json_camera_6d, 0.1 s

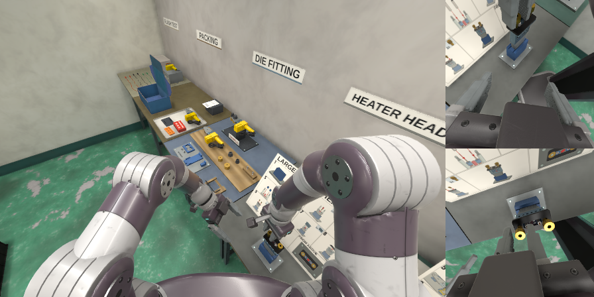R 164 290 632, -1 72 70, 46 62 -63, 26. L 36 281 667, 63 73 28, -43 62 -66, 94. Base. Camera 813, 0 -73 -69
{"right": {"position": [0.164, 0.290, 0.632], "rotation": [0.890, -0.307, 0.336, 0.455, 0.624, -0.635], "gripper": 0.026}, "left": {"position": [0.036, 0.281, 0.667], "rotation": [0.650, -0.295, -0.700, -0.427, 0.620, -0.658], "gripper": 0.094}, "base": [0.000, 0.000, 0.000]}

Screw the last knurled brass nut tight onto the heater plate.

{"right": {"position": [0.164, 0.290, 0.631], "rotation": [0.586, -0.554, 0.591, 0.810, 0.420, -0.410], "gripper": 0.026}, "left": {"position": [0.036, 0.281, 0.667], "rotation": [0.651, -0.295, -0.700, -0.427, 0.620, -0.658], "gripper": 0.094}, "base": [0.000, 0.000, 0.000]}
